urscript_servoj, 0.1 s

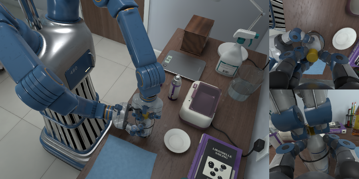R joints 23 83 6 105 -37 -85 75, 553 -101 902, 96 29 -3, 28 -93 -24, 41, tips 0 -26 115, 17 28 117, -15 48 117. L joints -22 80 4 51 -26 60 -131, 570 -99 948, 0 0 -100, 98 19 0, 13, tips 0 19 115, 11 -21 118, -20 -12 114. Torso joints 292. Camera 720 -500 1631, -28 56 -78, 88 47 1
servoj([0.4089, 1.4427, 0.1019, 1.8355, -0.6399, -1.4878, 1.3167]) # right
rq_move(163) # right
set_thumb([0.000, -0.026, 0.115]) # right
set_index([0.017, 0.028, 0.117]) # right
set_middle([-0.015, 0.048, 0.117]) # right
servoj([-0.3878, 1.3937, 0.0628, 0.8921, -0.4509, 1.0476, -2.2792]) # left
rq_move(227) # left
set_thumb([0.000, 0.019, 0.115]) # left
set_index([0.011, -0.021, 0.118]) # left
set_middle([-0.020, -0.012, 0.114]) # left
set_torso([0.292])

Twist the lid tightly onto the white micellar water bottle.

servoj([0.4076, 1.4432, 0.0983, 1.8273, -0.6482, -1.4753, 1.3259]) # right
rq_move(196) # right
set_thumb([0.000, -0.015, 0.110]) # right
set_index([0.014, 0.019, 0.114]) # right
set_middle([-0.014, 0.041, 0.117]) # right
servoj([-0.3866, 1.3944, 0.0628, 0.8982, -0.4530, 1.0425, -2.2841]) # left
rq_move(254) # left
set_thumb([-0.001, 0.009, 0.110]) # left
set_index([0.011, -0.008, 0.111]) # left
set_middle([-0.008, -0.010, 0.112]) # left
